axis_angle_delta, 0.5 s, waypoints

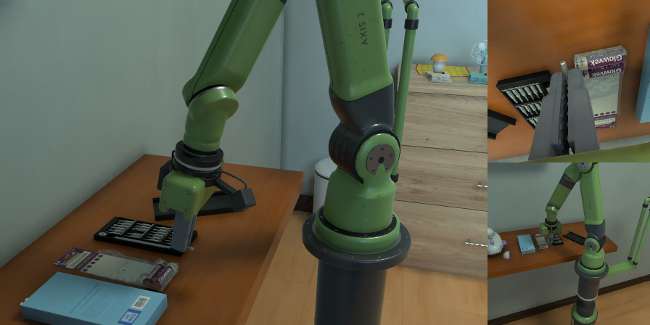R 241 143 32, 23 0 -97, 1 100 1, 3. Camera -24 702 431, 26 -88 -39, -96 -28 -1

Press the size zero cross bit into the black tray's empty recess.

position: 10.0 -5.5 -0.5; rotation: -0.03 -0.92 -0.39 4.1; gripper: 0.0
